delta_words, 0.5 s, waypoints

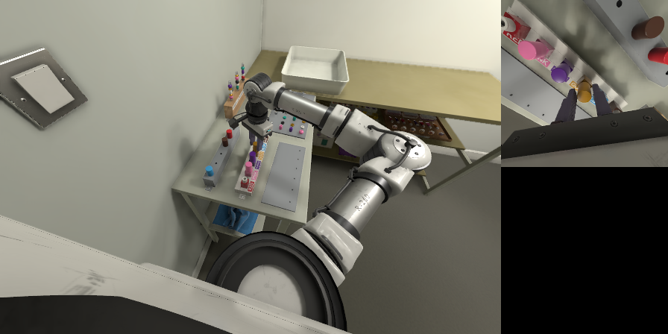R 21 462 463, 0 100 0, -64 0 76, 30. Camera 543, 0 79 61, 100 0 0

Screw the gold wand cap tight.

R right 0 ccw 69
